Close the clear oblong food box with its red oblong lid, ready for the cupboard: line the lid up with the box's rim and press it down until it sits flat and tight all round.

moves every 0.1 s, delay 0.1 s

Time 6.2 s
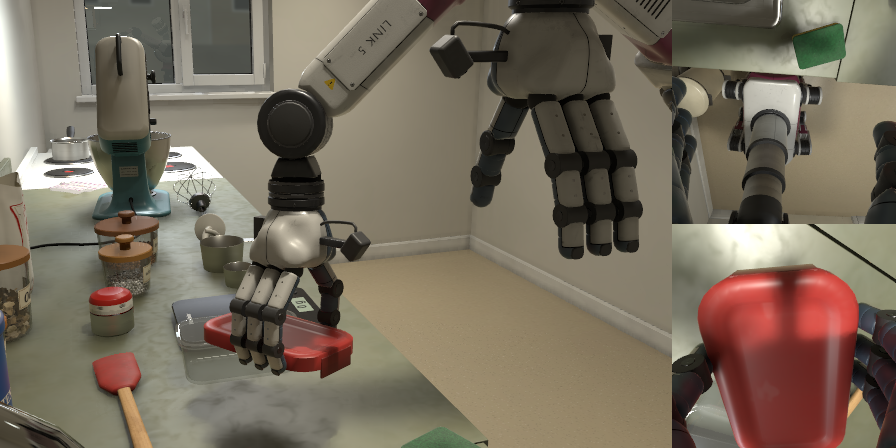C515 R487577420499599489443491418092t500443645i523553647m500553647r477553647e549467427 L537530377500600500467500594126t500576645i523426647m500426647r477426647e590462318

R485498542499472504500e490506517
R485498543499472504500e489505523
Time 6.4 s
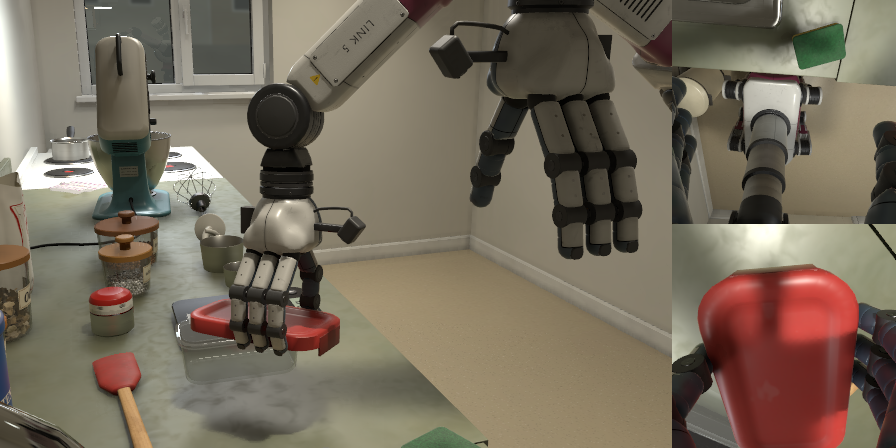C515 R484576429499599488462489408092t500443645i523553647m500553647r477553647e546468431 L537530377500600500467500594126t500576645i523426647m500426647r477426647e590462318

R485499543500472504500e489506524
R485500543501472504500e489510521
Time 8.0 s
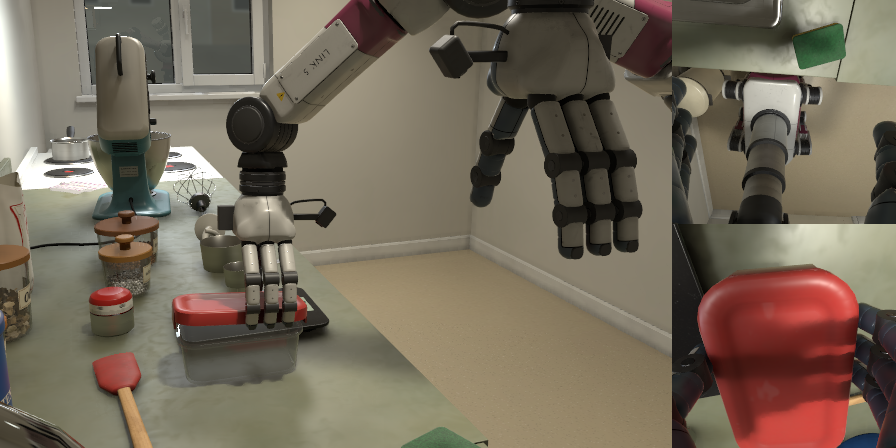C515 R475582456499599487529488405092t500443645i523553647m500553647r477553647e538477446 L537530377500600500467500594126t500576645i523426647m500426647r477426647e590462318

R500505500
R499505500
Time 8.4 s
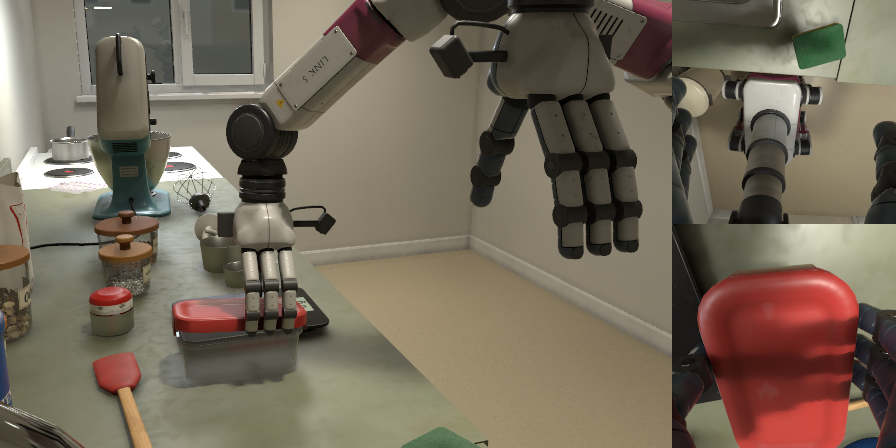C515 R475584456499599488529488405092t500443645i523553647m500553647r477553647e537478446 L537530377500600500467500594126t500576645i523426647m500426647r477426647e590462318

R500504497501500500500
R500504496504500499500
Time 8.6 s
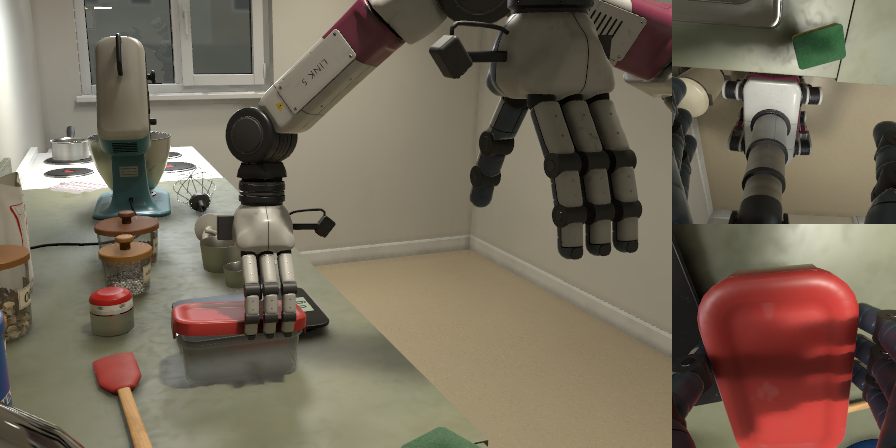C515 R475585455499599488529489405092t500443645i523553647m500553647r477553647e537479445 L537530377500600500467500594126t500576645i523426647m500426647r477426647e590462318

R498503497507500498500
R498503498508500498500
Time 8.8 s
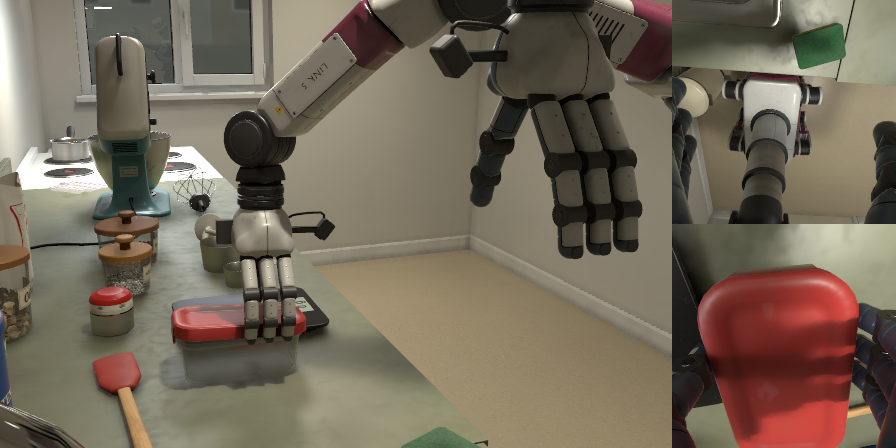C515 R475586454500600491528492404092t500443645i523553647m500553647r477553647e537480443 L537530377500600500467500594126t500576645i523426647m500426647r477426647e590462318

R499503499507500498500e501512482
R500504500504500498500
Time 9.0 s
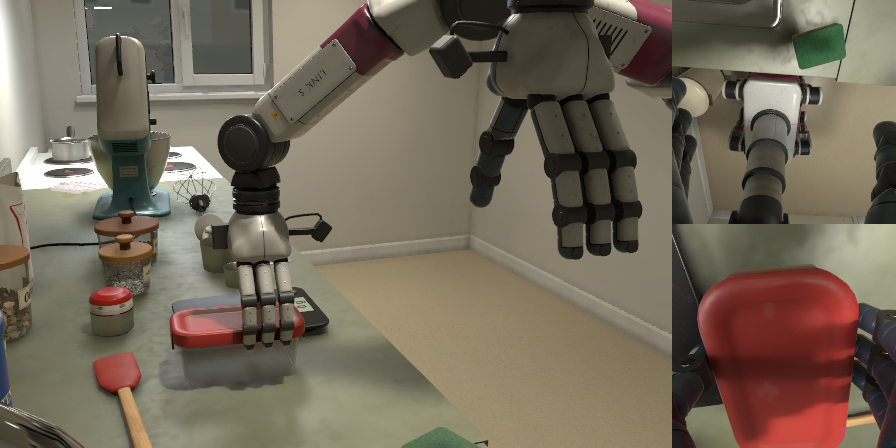C515 R474586454501600497528497404092t500443645i523553647m500553647r477553647e537483440 L537530377500600500467500594126t500576645i523426647m500426647r477426647e590462318

R500505500502500499500
R500506500
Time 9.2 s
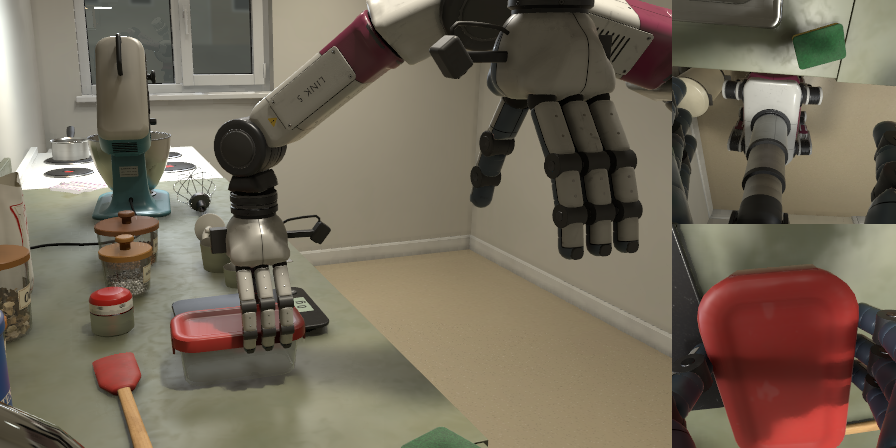C515 R474587454503600500528499404092t500443645i523553647m500553647r477553647e537485437 L537530377500600500467500594126t500576645i523426647m500426647r477426647e590462318

R500507500
R500509500e499507497
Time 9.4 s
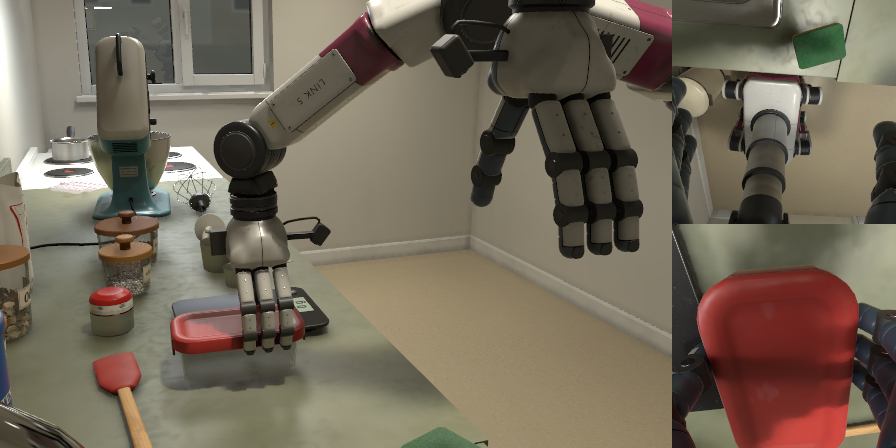C515 R474588454502600500528499404092t500443645i523552647m500553647r477553647e537486437 L538530377500600500467500594126t500576645i523426647m500426647r477426647e590462318

R500510500e499507497
R500512501e498508499
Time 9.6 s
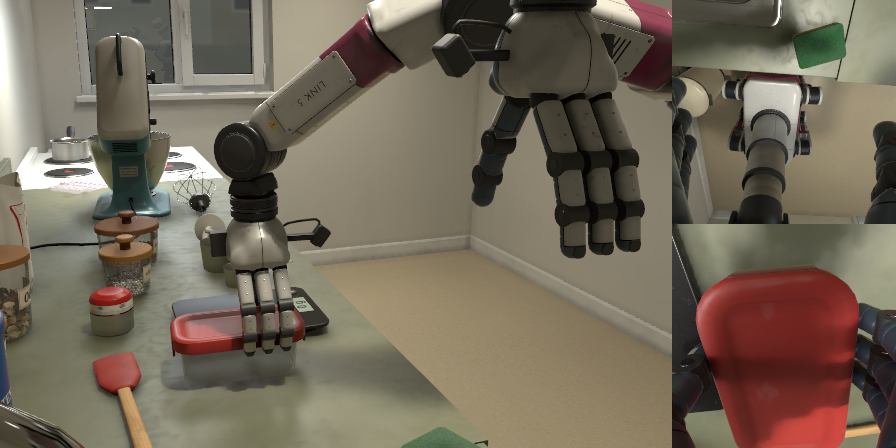C515 R474588454502600500528499404092t500443645i523552646m500552646r477552646e537486436 L538530377500600500467500594126t500576645i523426647m500426647r477426647e590462318

R499501500500500500500
hold
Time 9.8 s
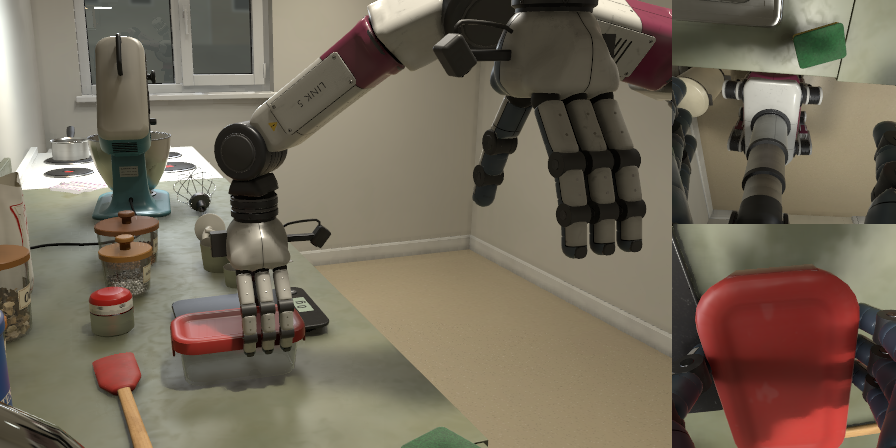C515 R474588454502600499528499404092t500443645i523552646m500552646r477552646e537487436 L538530377500600500467500594126t500576645i523426647m500426647r477426647e590462318

hold
hold
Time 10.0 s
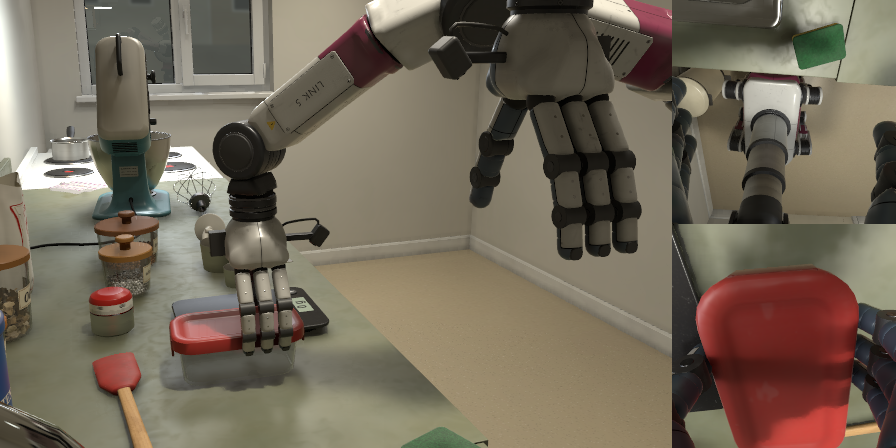C515 R474588454502600499528499404092t500443645i523552646m500552646r477552646e537486436 L537530377500600500467500594126t500576645i523426647m500426647r477426647e590462318

hold
R500502501
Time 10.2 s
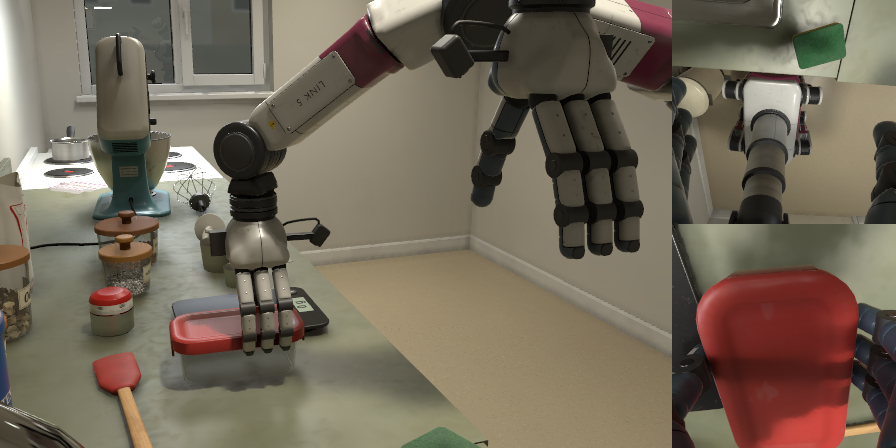C515 R474588454502600500528499404092t500443645i523552646m500552646r477552646e537486436 L538530377500600500467500594126t500576645i523426647m500426647r477426647e590462318

hold
R501500501
R501497501
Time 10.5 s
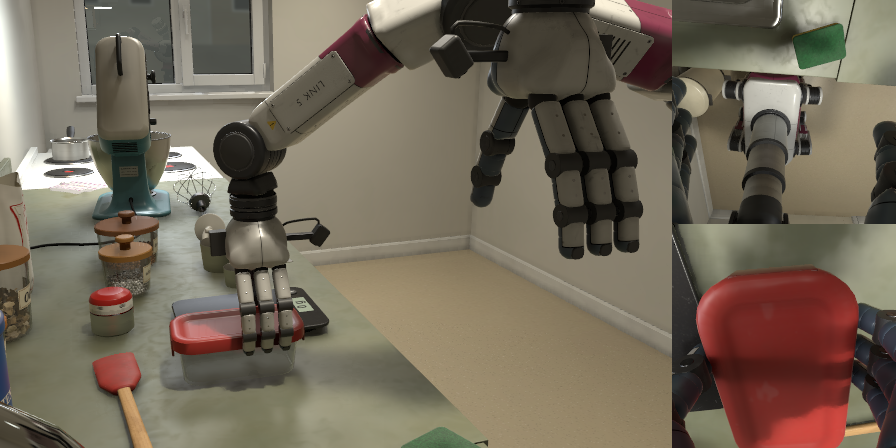C515 R474588454502600500528499404092t500443645i523552646m500552646r477552646e537486436 L538530377500600500467500594126t500576645i523426647m500426647r477426647e590462318

R500495500
R500493500
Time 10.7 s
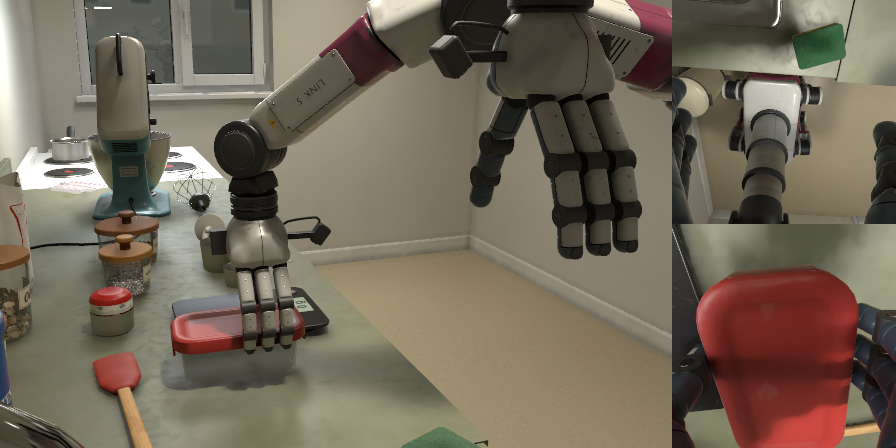C515 R474587454502600500528499404092t500443645i523552646m500552646r477552647e537486436 L537530377500600500467500594126t500576645i523426647m500426647r477426647e590462318

R500495500
hold
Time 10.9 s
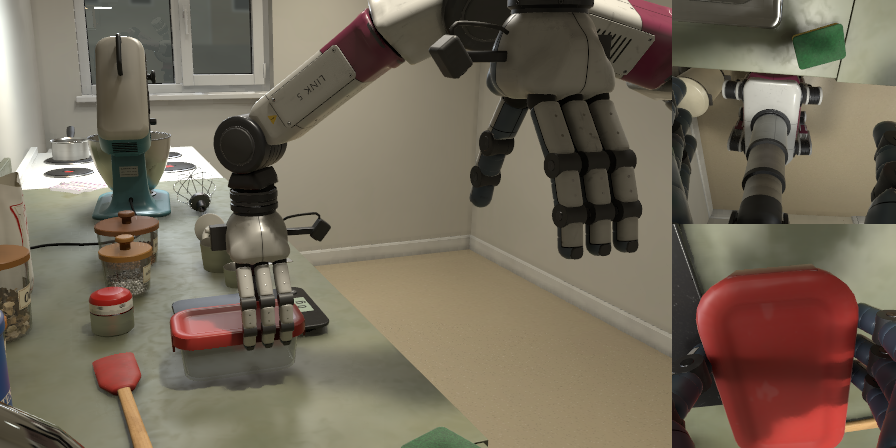C515 R474586454502600500528499404092t500443645i523552646m500552646r477552647e537485435 L537530377500600500467500594126t500576645i523426647m500426647r477426647e590462318

R500499500
hold
hold
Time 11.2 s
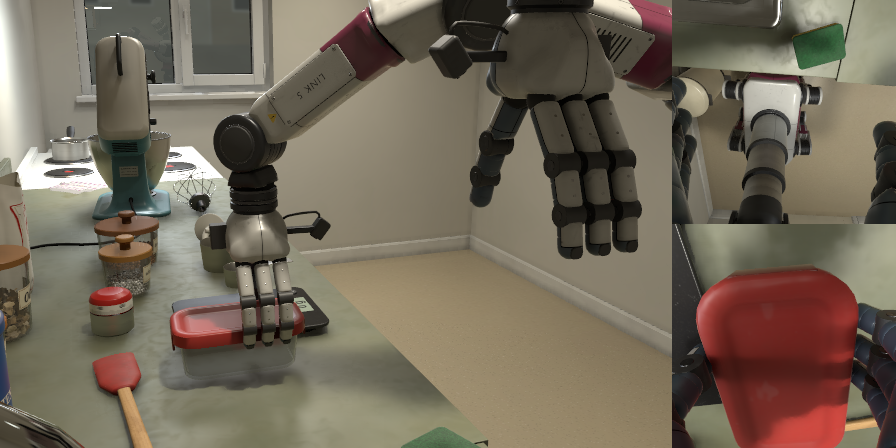C515 R474586454502600500528499404092t500443645i523552646m500552646r477552647e537485435 L537530377500600500467500594126t500576645i523426647m500426647r477426647e590462318

hold
R500503500
R500506500
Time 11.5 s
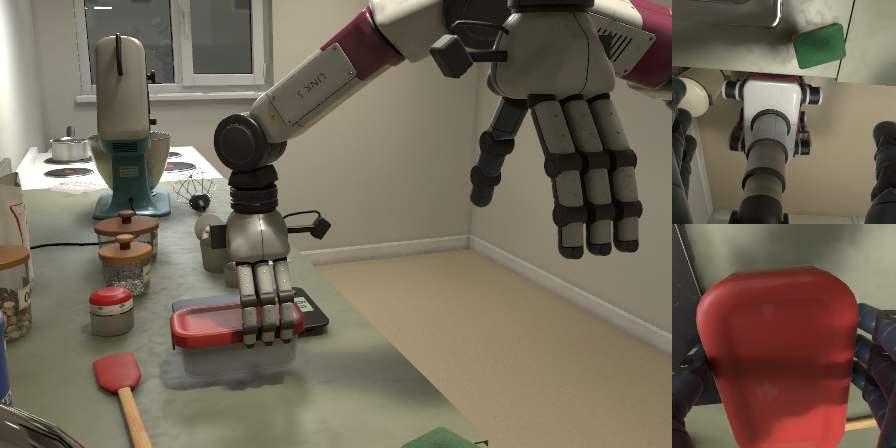C515 R474586454502600500528499404092t500443645i523552646m500552646r477552647e538485435 L537530377500600500467500594126t500576645i523426647m500426647r477426647e590462318

R500506500
R500504500t500520500i500490500m500490500r500490500
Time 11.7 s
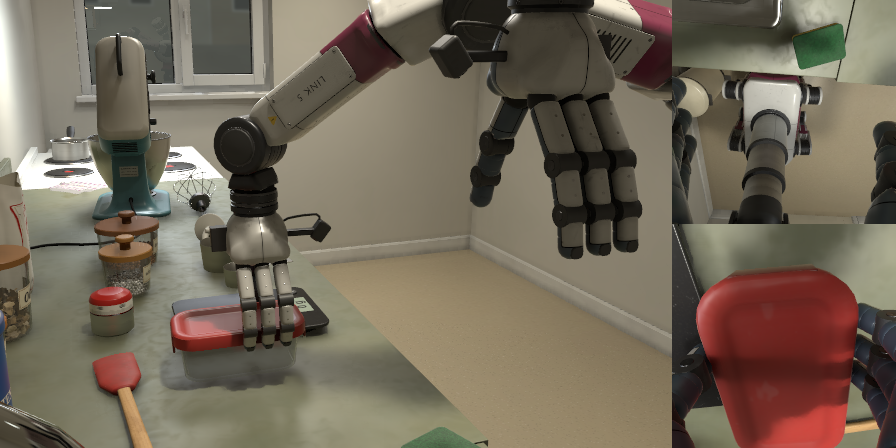C515 R474587454502600500528499404092t500443645i523552646m500552646r477552647e537486435 L537530377500600500467500594126t500576645i523426647m500426647r477426647e590462318

Rt500507500i500497500m500497500r500497500
R500500500t500499500i500501500m500501500r500501500
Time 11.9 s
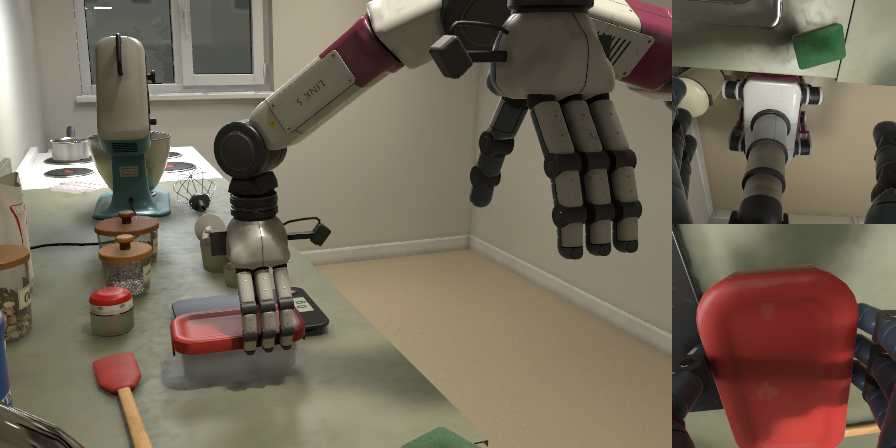C515 R474588454502600500528499404092t500443645i523552646m500552646r477552646e537486435 L537530377500600500467500594126t500576645i523426647m500426647r477426647e590462318

Rt500498500i500502500m500502500r500502500
Rt500497500i500503500m500503500r500503500
Rt500496500i500504500m500504500r500504500
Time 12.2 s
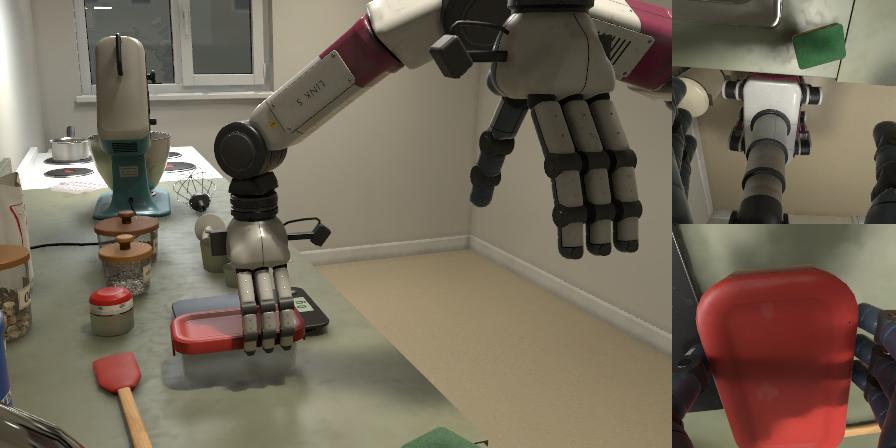C515 R474588454502600500528499404096t500440644i523554646m500554646r477554646e537486436 L537530377500600500467500594126t500576645i523426647m500426647r477426647e590462318

Rt500493500i500509500m500509500r500509500
Rt500495500
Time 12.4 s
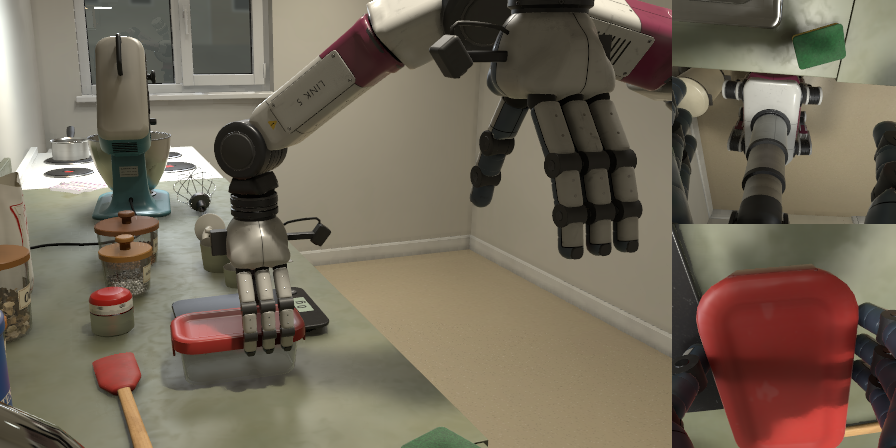C515 R474588454502600500528499404101t500438645i523557646m500557646r477557646e537486436 L537530377500600500467500594126t500576645i523426647m500426647r477426647e590462318

hold
hold
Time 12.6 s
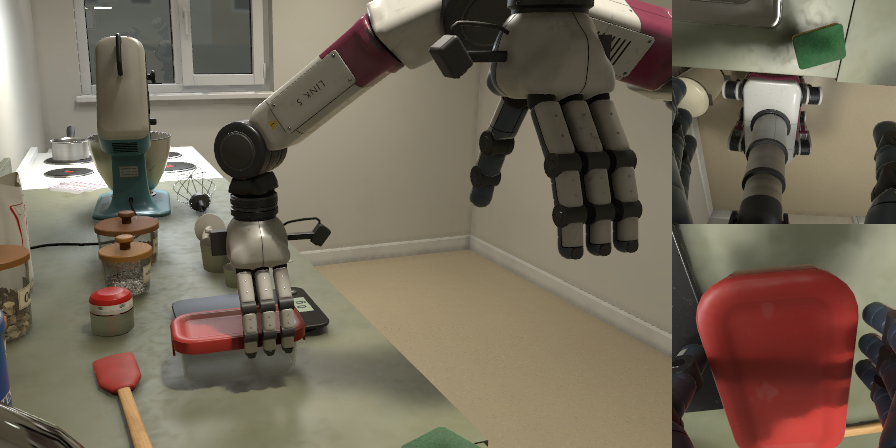C515 R474588454502600500528499404111t500434644i523563646m500563646r477563647e537486435 L537530377500600500467500594126t500576645i523426647m500426647r477426647e590462318

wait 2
R500499500t500498500i500503500m500503500r500503500
R500491500
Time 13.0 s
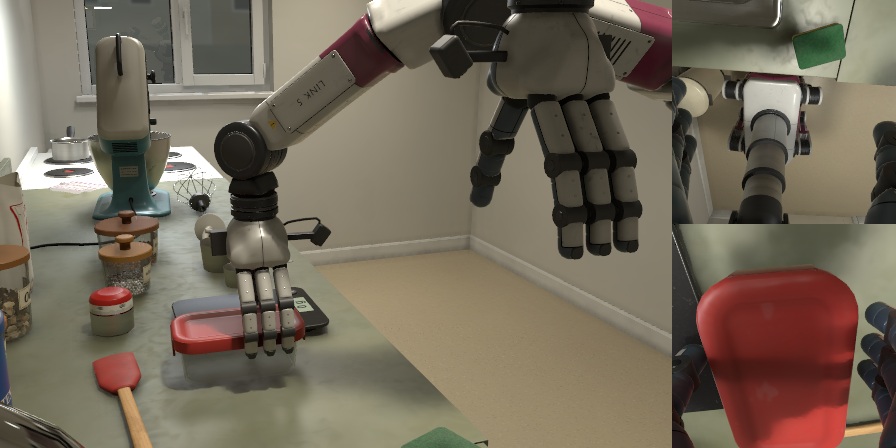C515 R474588454502600500528499404111t500434644i523563646m500563646r477563646e537486435 L537530377500600500467500594126t500576645i523426647m500426647r477426647e590462318

R500482500t500498500i500503500m500503500r500503500
R501471500t500496500i500504500m500504500r500504500
